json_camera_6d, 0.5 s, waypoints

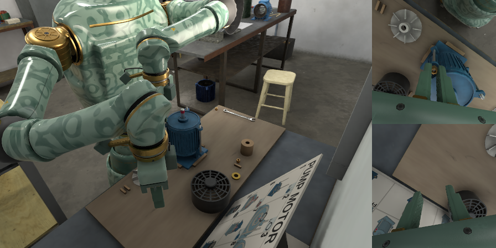R -59 145 492, 5 81 59, -17 -57 80, 39. L -70 -13 684, 5 81 58, 33 -56 76, 10. Base. Camera 553, -5 -81 -58
{"right": {"position": [-0.059, 0.145, 0.492], "rotation": [-0.985, 0.138, -0.107, -0.167, -0.574, 0.801], "gripper": 0.039}, "left": {"position": [-0.070, -0.013, 0.684], "rotation": [-0.942, -0.152, 0.301, 0.333, -0.560, 0.759], "gripper": 0.010}, "base": [0.000, 0.000, 0.000]}

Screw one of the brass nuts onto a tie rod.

{"right": {"position": [-0.058, 0.145, 0.492], "rotation": [-0.985, 0.138, -0.107, -0.167, -0.575, 0.801], "gripper": 0.039}, "left": {"position": [-0.070, -0.011, 0.684], "rotation": [-0.650, -0.414, 0.638, 0.759, -0.409, 0.507], "gripper": 0.008}, "base": [0.000, 0.000, 0.000]}
